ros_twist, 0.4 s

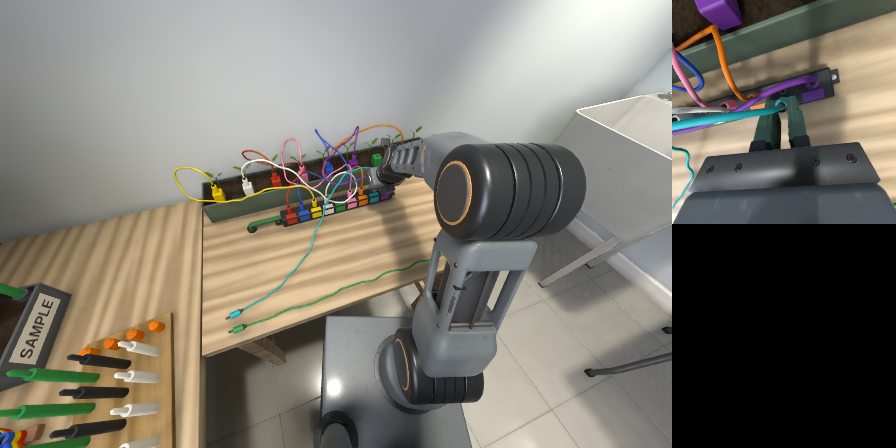R 560 42 95, 48 12 -87, 25 -97 0, 13. Base. Head 1 53. Camera 14 168 603, 60 1 -80, 2 -100 0

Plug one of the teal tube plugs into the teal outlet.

twist: {linear: {x: 0.030, y: 0.013, z: -0.048}, angular: {x: 0.00, y: -0.02, z: 0.00}}
gripper: {position: 0.000}
cmd_vel: {linear: {x: 0.000, y: 0.000}, angular: {z: 0.000}}
head: {pan: 0.00, tilt: 0.00}
